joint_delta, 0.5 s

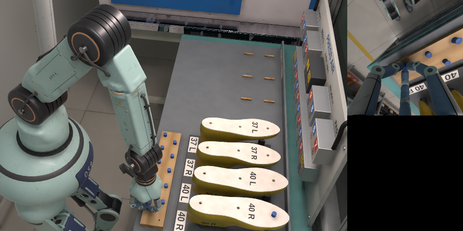R joints 19 28 136 13 10 -62, 298 -115 53, 0 0 -100, 87 50 0, 8, tips 0 -12 146, 10 6 146, -11 6 146. Torso joints 287. Base. Camera 473 -718 1137, -11 67 -74, 99 16 0

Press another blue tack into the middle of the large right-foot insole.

R497373464420661585492t500513493i483490489m517490489 B500500500
